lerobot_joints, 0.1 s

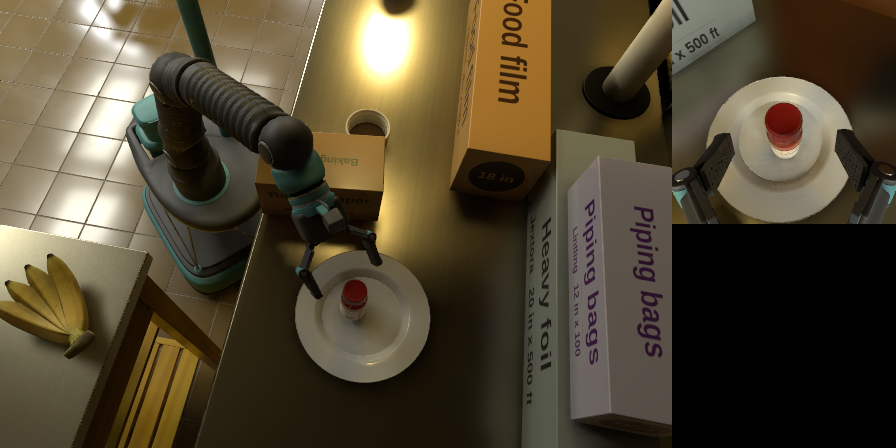R joints -8 15 56 -12 56 -166, 741 60 1023, 80 -5 -60, -7 -100 0, 96. Torso joints 154. Camera 939 -105 1760, -35 25 -90, 56 83 1
{"j1.pos": -8.4, "j2.pos": 15.3, "j3.pos": 56.4, "j4.pos": -11.8, "j5.pos": 56.4, "j6.pos": -166.0, "grip.pos": 100, "t1.pos": 154.0}

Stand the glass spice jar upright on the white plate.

{"j1.pos": -9.0, "j2.pos": 13.6, "j3.pos": 53.9, "j4.pos": -11.8, "j5.pos": 60.7, "j6.pos": -166.3, "grip.pos": 100, "t1.pos": 154.0}
